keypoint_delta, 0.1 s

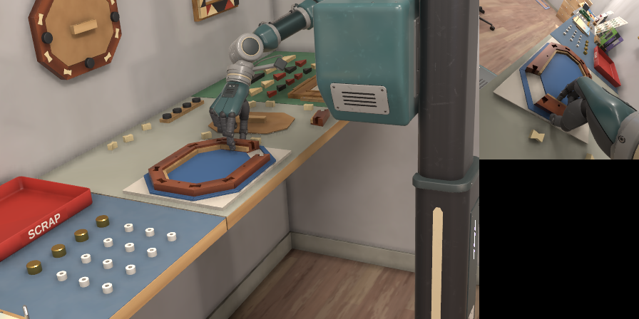R -57 548 1465, 0 100 -2, -49 -1 -87, 19, tips 15 24 124, 15 70 125, 6 45 63, -10 43 56, -22 42 51. Base. Camera 577, -4 38 93, 100 9 0

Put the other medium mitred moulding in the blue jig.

R500499500502501504498501496t500499500i500501500m500499500r500500500l500500500 B500500500
